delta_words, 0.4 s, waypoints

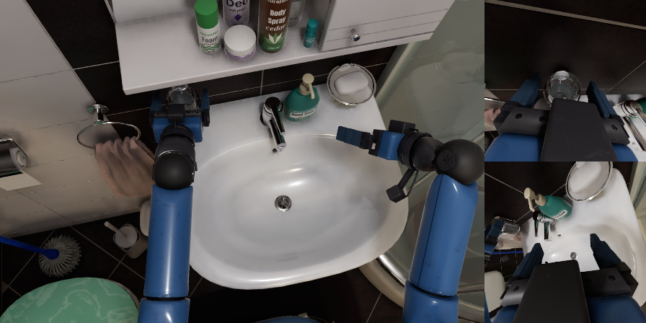R 252 760 350, -46 71 54, 87 46 14, 94. L -132 768 447, -4 37 93, 100 0 4, 92. Camera 916, 0 93 36, 100 0 0

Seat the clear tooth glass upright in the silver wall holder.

R right 0 tipaway 0 L right 2 up 17 near 41 open 2
